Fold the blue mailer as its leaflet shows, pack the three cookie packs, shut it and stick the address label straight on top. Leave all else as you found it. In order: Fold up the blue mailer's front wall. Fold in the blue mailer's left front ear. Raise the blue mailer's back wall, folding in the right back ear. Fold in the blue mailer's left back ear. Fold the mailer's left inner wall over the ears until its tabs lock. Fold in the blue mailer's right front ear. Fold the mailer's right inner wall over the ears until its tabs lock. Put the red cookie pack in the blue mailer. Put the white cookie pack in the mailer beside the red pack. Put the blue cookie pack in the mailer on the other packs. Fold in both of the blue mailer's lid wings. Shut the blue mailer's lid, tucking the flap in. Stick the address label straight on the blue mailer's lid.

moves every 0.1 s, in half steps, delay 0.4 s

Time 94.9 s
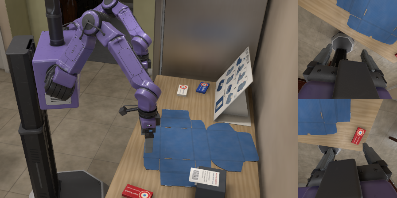C533 R502708498500600500515500401094e452611550 L494705604500600500515500401094e456633677

hold
B500500494
B498500480
R498500498 L500500498 B497500462
B496500447
B496500439
R497500496 B495500438
L500500500 B496500446
B497500459
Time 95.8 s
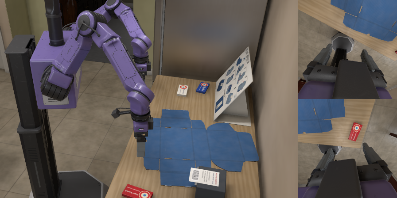C533 R493708490500600500507500400094e448611547 L494705596500600500507500400094e459633673

B498500477
R505500503
L501500506
hold
L500500502
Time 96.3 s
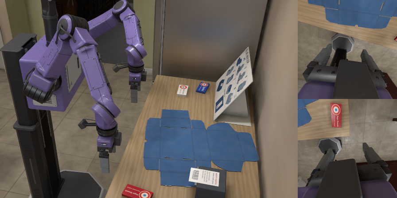C533 R467708470500600501488501401094e434611535 L489705575500600500488500401094e471633656

R500500500
hold
hold
hold
hold
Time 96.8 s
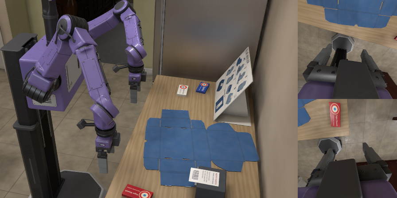C533 R467708471500600500487500401094e434611535 L489705575500600500487500401094e472633656

L504500497498500498500
L510502488495498493500
L520504476489498486500
L532506462482498479500
L541502448475498472500
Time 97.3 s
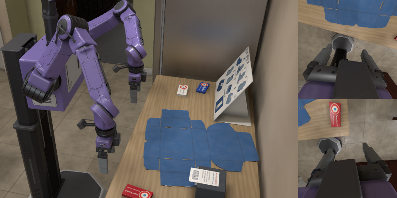C533 R467709471500600500487500401094e434611535 L489705575500600500487500401094e472633656

L546496430466498468500
L543488415457500465500
L536476398447502467500e508512497
L522462386439508468500e507512495
L502448376432514474500e508514497
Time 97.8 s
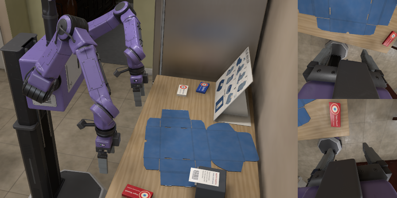C533 R467709471500600500487500401094e434611535 L496706567515598487488489401094e472635655

L473438373427524481500e509518496
L445428378424534487500e510520498
L415424390426546493500e512526500
L386428411433558498500e517536503
L364438438443568498500e519540505
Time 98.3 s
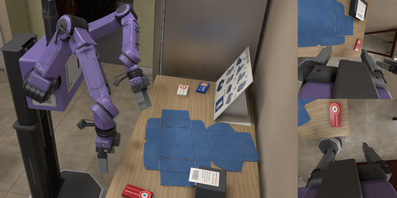C533 R467709471500600500487500401094e434611535 L501699541535576445477450417094e474638653

L354456470455572498500e520546509
L357480498467572496500e518548511
L369500520478568492500e516548511
L382518534488562490500e514544510
L398528541496556489500e512538508
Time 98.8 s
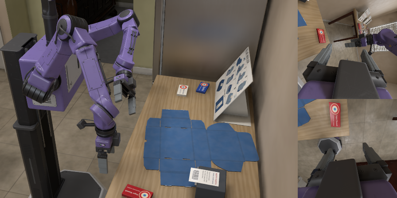C533 R467708471500600500487500401094e434611535 L477683519503534406450419469094e477643652

L417534544500548488500e509534506
L435538543504540487500e507528507
L450534538506532489500e505522507
L467528529506522491500e504520501
L479518518503514495500e502512502
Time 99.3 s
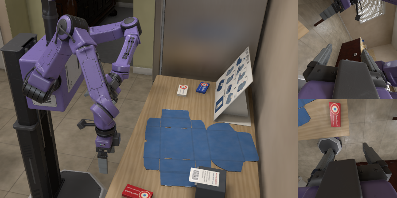C533 R467708471500600500487500401094e434611535 L449684525458523412439421509094e480653655

L489510508502508498500e502508498
hold
hold
hold
L500500502
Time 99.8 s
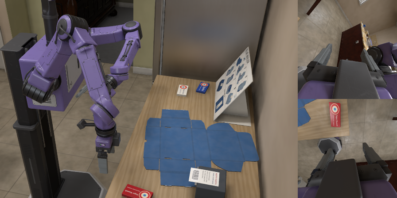C533 R467709471500600500487500401094e434611535 L440691532443529423436425519094e482659656

L497502505502502500500
L486512515506508497500
L469528530511518492500e500504500
L455550551518530487500e502514502
L450572572529540480500e504522501
L458596593539544470500e504522499
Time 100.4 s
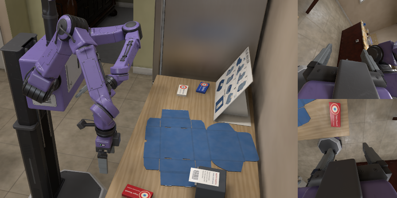C533 R467709471500600500487500401094e434611535 L439692533442530424436426519094e482659656

L479616608547542457500e502520500
L511628614555536443500e502520500
L551628613556528431500e504526497
L588616602555516421500e503524495
L615594583545504414500e501518494
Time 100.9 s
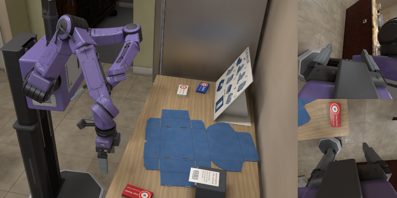C533 R467708471500600500487500401094e434611535 L430708548431554451430432523094e482662656

L628568564535494414500e502522498
Re500498500 L628536544524490418500e501518496
L613514528515488428500e501512496
L588502516508488444500e501510494
L560494507503492463500e501506496
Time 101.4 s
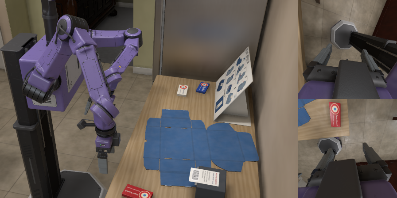C533 R467709471500600500487500401094e434611535 L446734572473596491404474514094e483668657

L531494502500496480500
hold
hold
hold
hold
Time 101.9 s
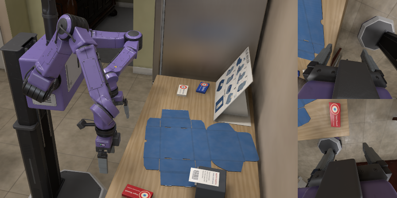C533 R467708471500600500487500401094e434610535 L468737577519598499402519505094e483672657

R505504505500498502500
R517514513501494506500e508510497
R533528524502488510500e514516489
R548542538503480514500e523520482
R565554553503476516500e533524478
R578564571505470517500e538530475
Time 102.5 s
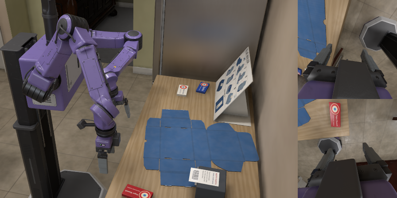C533 R467709471500600500488500401094e434611535 L468737577521598499402521504094e483671656

R590572589505468515500e541538470
R599574608506466511500e543542468
R607572627509466502500e542546466
R613562640511470496500e540550464
R615548650512474490500e538552464
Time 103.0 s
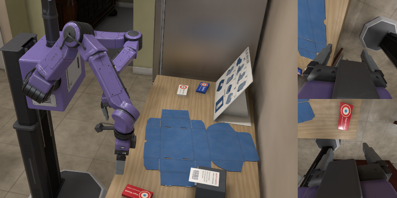C533 R480719481488599502504502400094e440616531 L468737577521598499402521504094e483672656

R615530652515480483500e534554463
R613512648518488478500e530552464
R610492634520496474500e526552465
R603476615520502474500e520548468
R594466592520508474500e515544471
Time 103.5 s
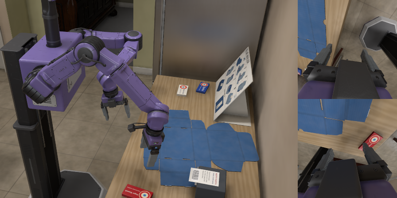C533 R505735510484599504529509405094e451628523 L468737577521598499402521504094e483672656

R582460570520512476500e513538473 L500500500
R568460549517514481500e508530476
R552466531514512485500e505524481
R536476518510508490500e502516487
R520486509507504493500e501508492
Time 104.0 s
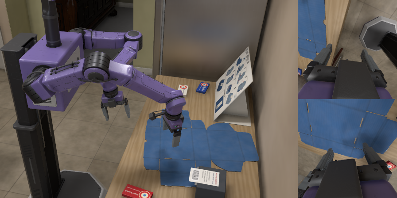C533 R530733540501598518535516408094e457640516 L468737577521598499402521504094e483672656

Re499502496
hold
hold
hold
Re501506492
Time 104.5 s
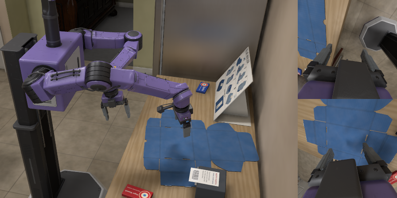C533 R542726547514595527530522407094e458645512 L468737577521598499402521504094e483672656

Re500518478
Re502534465
R500500500e501544461
R500500500e499548462
Re500552465
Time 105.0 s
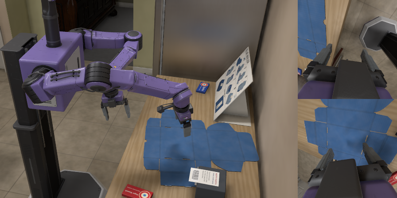C533 R542726548515595527530522407094e458645512 L468737577521598499402521504094e483672656

Re499552470
Re500554476
R500500500e501554482
Re501558486
Re502562489
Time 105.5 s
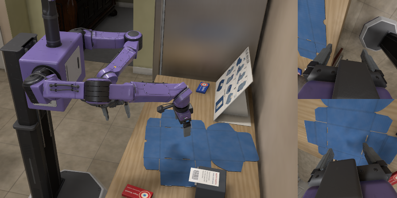C533 R542726548514595527530522407094e458655503 L468737577521598499402521504094e483672656

R500500500e501550494
hold
hold
hold
R510538508500500500460 L502512502499500496460
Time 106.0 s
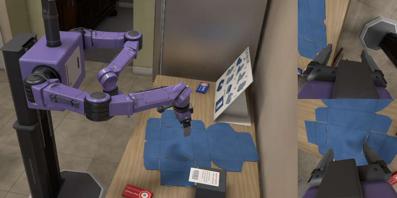C533 R542726548514595527530522407094e458669499 L468737577521598499402521504094e483672656

R521574514502500500460 L504526501500500490460
R528602519502500500460e520550543 L504536501500500488460
R530602521502500500460e518556552 L504536501500500488460
R528602521502500500460 L504534501500500488460
R524596520502502500476 L504532501499500486475
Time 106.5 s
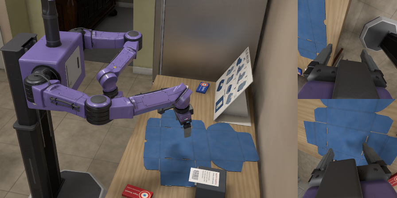C533 R543730548514595527529522407077e458672499 L469738577522597499403522504077e483672656

R517580513 L504534501499500486500e498522488
R509558506500500498500 L504534501499500486500
R504532501 L504534501500500488500
R496516501 L504534501500500488500
R476510500e486508456 L504534501498500488500
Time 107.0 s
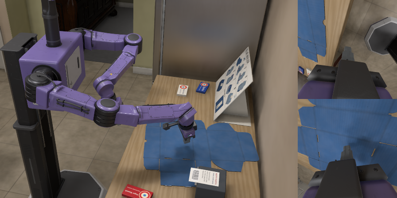C533 R550754553513595529529524407000e463685512 L470747577533594499406533504000e483675654

R449510501 L506534501497500486500
R431510502 L506534501499500486500
R425510502 L506532499499500486500
R423510502 L504532499500500488500
R425510504e469494441 L506534501500500488500e494524487
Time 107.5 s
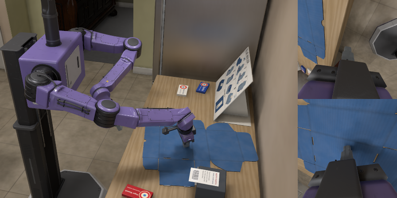C533 R548758553515595528529523407000e463688515 L471755578542591498410542504000e482679651

R425510504e468500449 L506534501500500488500
R429510503 L506532501500500488500
R450510503 L502520502
L500508500
R490510502
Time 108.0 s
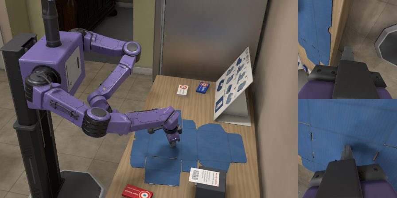C533 R532758554516595528530523407000e456685497 L472763578552585498415552504000e482683647

hold
hold
L535498514500508500500
R496512501 L566494527500514500500
R496512501 L560490526500512500500e509480559
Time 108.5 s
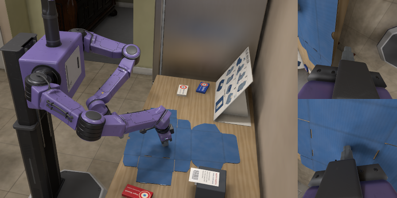C533 R525758554515595528530523407000e452684491 L473766578556583498417556504000e481686645

L529488513
L506478501
L506466499
L514452497
L524440496e503468514
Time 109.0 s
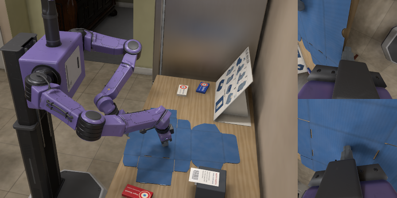C533 R525758554515595528530523407000e452684491 L482765581555583494417556509000e482683653

L540432495e502466520
L559434491e503462526
L579448489500500500500e503470526
L589464488500500502500e500486522
L595488489501500504500e501500516
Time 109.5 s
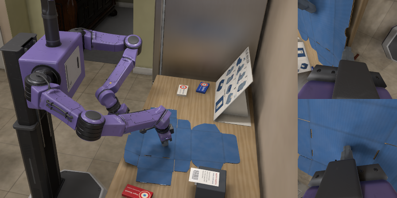C533 R525758554515595528530523407000e452684491 L484755581555583494417555509000e483678656

Re500506502 L592510489499500508500e499514508
L576524492500500512500e499524504
L558530495501498516500
L538532497501498516500
L526530499501500516500
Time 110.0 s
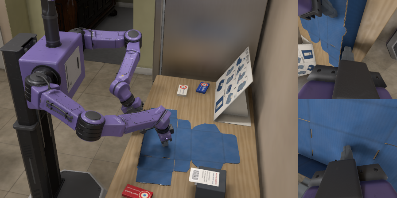C533 R525758554515595528530523407000e452684491 L502746579553585494416553510000e483673661

L520528498503500514500
L518528499502498512500
L518528501502498510500
L516528501501498508500
L516528501501498508500
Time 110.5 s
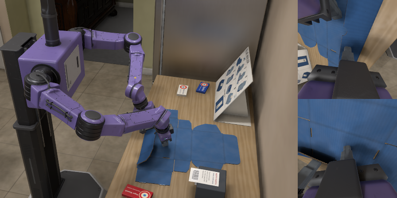C533 R525758554516595528530523407000e452684491 L511751578541591495410542511000e483677661

L516526501501498506500
hold
hold
L514522499500498502500
L512522500
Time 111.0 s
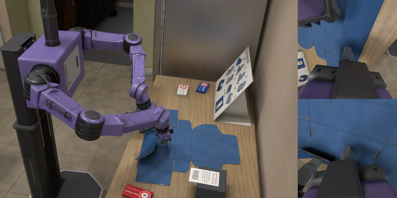C533 R524758554516595528530523407000e452684491 L512752578535593496407535511000e483677660

hold
hold
L510520500501498504500
L512520500501498506500
L512520500502498510500
